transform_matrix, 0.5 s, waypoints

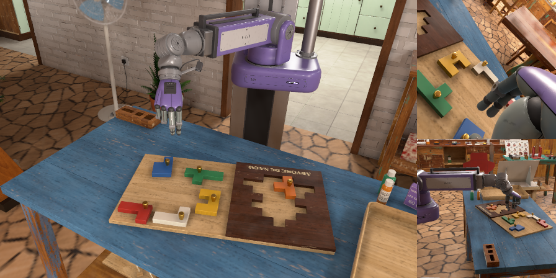R 563 -246 152, -1 0 -100, 98 21 -1, 31, tips 15 23 121, 24 69 123, 7 70 122, -9 31 78, -18 32 70. Camera 1398 -34 661, -83 -11 -54, -15 99 3
matrix: -0.213 0.977 -0.005 0.563 0.977 0.213 -0.005 -0.246 -0.004 -0.006 -1.000 0.152; gripper: 0.031; thumb: 0.015 0.023 0.121; index: 0.024 0.069 0.123; middle: 0.007 0.070 0.122; ring: -0.009 0.031 0.078; little: -0.018 0.032 0.070

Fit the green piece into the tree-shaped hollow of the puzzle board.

matrix: -0.278 0.961 0.002 0.598 0.961 0.278 -0.004 -0.166 -0.005 0.001 -1.000 0.073; gripper: 0.033; thumb: 0.015 0.023 0.122; index: 0.024 0.071 0.123; middle: 0.007 0.072 0.122; little: -0.017 0.033 0.071
